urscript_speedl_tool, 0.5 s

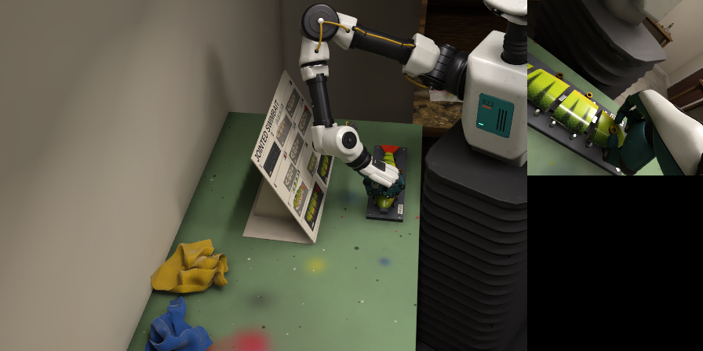R 259 1186 1361, 7 100 0, 98 -7 -17, 9, tips 18 30 106, 19 63 108, 7 44 67, -10 41 60, -22 40 54. Base. Camera 1226, -3 63 78, 100 5 0

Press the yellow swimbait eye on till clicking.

speedl(in_tool([0.001, 0.003, -0.051, 0.00, 0.00, 0.00]), a=5)
rq_move(232)
set_thumb([0.000, 0.000, 0.000])
set_index([-0.002, 0.002, 0.000])
set_middle([0.000, 0.000, 0.011])
set_ring([0.000, 0.000, 0.007])
set_little([0.001, -0.003, 0.010])
set_base([0.000, 0.000, 0.000])
